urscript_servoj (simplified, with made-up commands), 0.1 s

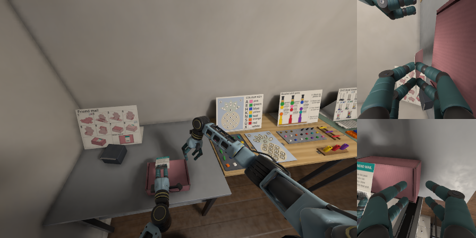R joints 45 22 -47 69 62 -96 119, 502 -136 935, -20 24 -95, 1 -97 -24, 35, tips 19 -26 131, 19 26 132, -19 25 131, -19 -25 131. L joints -20 -1 -36 98 89 33 -96, 451 26 939, 97 -4 -23, -23 1 -97, 0, tips 19 4 130, 19 -8 130, -19 -6 131, -19 5 130. Torso joints 836. Base. Camera 137 -13 1545, 75 -11 -65, -15 -99 0
right: servoj([0.7900, 0.3838, -0.8125, 1.1994, 1.0803, -1.6670, 2.0758])
right: rq_move(175)
right: set_thumb([0.019, -0.026, 0.131])
right: set_index([0.019, 0.026, 0.132])
right: set_middle([-0.019, 0.025, 0.131])
right: set_ring([-0.019, -0.025, 0.131])
left: servoj([-0.3499, -0.0202, -0.6286, 1.7053, 1.5617, 0.5839, -1.6725])
left: rq_move(255)
left: set_thumb([0.019, 0.004, 0.130])
left: set_index([0.019, -0.008, 0.130])
left: set_middle([-0.019, -0.006, 0.131])
left: set_ring([-0.019, 0.005, 0.130])
set_torso([0.836])
set_base([0.000, 0.000, 0.0000])

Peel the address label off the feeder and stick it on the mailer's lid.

right: servoj([0.7891, 0.3769, -0.8078, 1.1905, 1.0797, -1.6653, 2.0987])
right: set_index([0.019, 0.026, 0.131])
left: servoj([-0.3553, -0.1192, -0.6993, 1.6319, 1.4993, 0.6649, -1.6753])
left: set_thumb([0.019, -0.005, 0.125])
left: set_index([0.019, 0.006, 0.123])
left: set_middle([-0.019, 0.010, 0.123])
left: set_ring([-0.019, -0.009, 0.122])
